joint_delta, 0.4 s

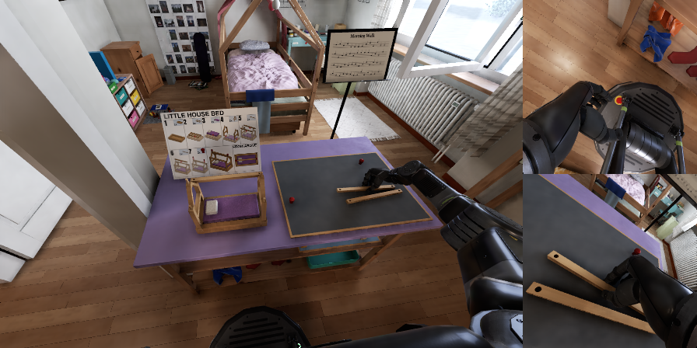R joints 48 51 -53 34 102 -40 -36, 541 -553 784, 0 12 -99, 100 -1 0, 15, tips 15 36 125, 21 62 128, 4 69 126, -13 60 121, -28 71 109. L joints -33 19 -3 71 56 -31 35, 68 258 510, -6 -76 -65, -42 -57 71, 60, tips 15 -9 124, 21 -84 126, 4 -84 125, -12 -85 122, -28 -87 109. Torso joints 345. Base. Head -8 46. Camera 73 -12 1438, 68 -10 -73, -14 -99 0

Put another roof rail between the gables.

R500515493528490498526486t502516494i499489497m502503501r501495498l500499500 L500500500501500500500501t500500500i500500500m500500500r500500500 B500500500
